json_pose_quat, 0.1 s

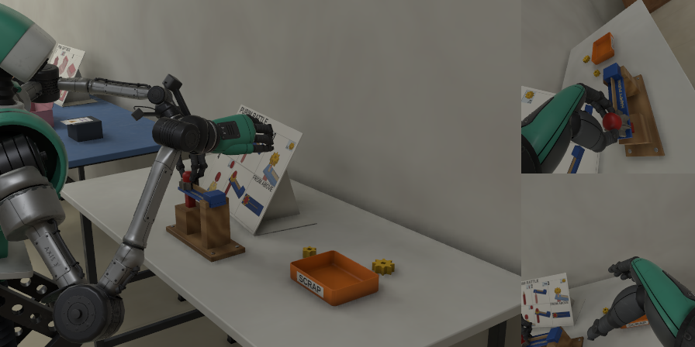R 477 -225 1130, 34 79 -51, 94 -25 24, 96, tips 15 -12 123, 21 106 124, 4 106 125, -13 107 122, -28 104 102. L 511 204 929, 0 2 -100, -47 88 1, 24, tips 14 -26 124, 24 -66 125, 6 -65 125, -10 -41 57, -22 -41 52. Base. Camera -16 -1459 1484, 38 87 -31, 91 -41 -2
{"right": {"position": [0.477, -0.225, 1.130], "rotation": [0.212, -0.652, -0.573, -0.449], "gripper": 0.096, "thumb": [0.015, -0.012, 0.123], "index": [0.021, 0.106, 0.124], "middle": [0.004, 0.106, 0.125], "ring": [-0.013, 0.107, 0.122], "little": [-0.028, 0.104, 0.102]}, "left": {"position": [0.511, 0.204, 0.929], "rotation": [0.002, -0.240, 0.971, 0.007], "gripper": 0.024, "thumb": [0.014, -0.026, 0.124], "index": [0.024, -0.066, 0.125], "middle": [0.006, -0.065, 0.125], "ring": [-0.010, -0.041, 0.057], "little": [-0.022, -0.041, 0.052]}, "base": [0.000, 0.000, 0.000]}

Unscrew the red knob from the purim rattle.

{"right": {"rotation": [0.211, -0.652, -0.573, -0.449]}, "left": {"position": [0.511, 0.202, 0.929], "rotation": [0.002, -0.429, 0.903, 0.004], "gripper": 0.010, "thumb": [0.018, -0.044, 0.119], "index": [0.022, -0.058, 0.123], "middle": [0.006, -0.058, 0.122], "little": [-0.021, -0.041, 0.052]}}
